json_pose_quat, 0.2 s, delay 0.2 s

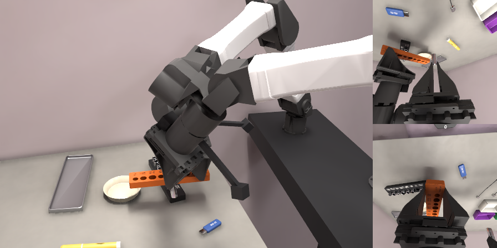R 392 -80 94, 16 0 -99, 4 100 0, 42. L 474 58 169, 44 -40 -81, 69 73 1, 10. Camera 533 616 589, -13 -88 -46, -99 15 0
{"right": {"position": [0.392, -0.080, 0.094], "rotation": [0.079, 0.020, 0.997, 0.001], "gripper": 0.042}, "left": {"position": [0.474, 0.058, 0.169], "rotation": [0.291, 0.353, 0.882, -0.109], "gripper": 0.010}}

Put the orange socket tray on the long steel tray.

{"right": {"position": [0.403, -0.085, 0.098], "rotation": [0.076, -0.180, 0.980, 0.021], "gripper": 0.032}, "left": {"gripper": 0.000}}
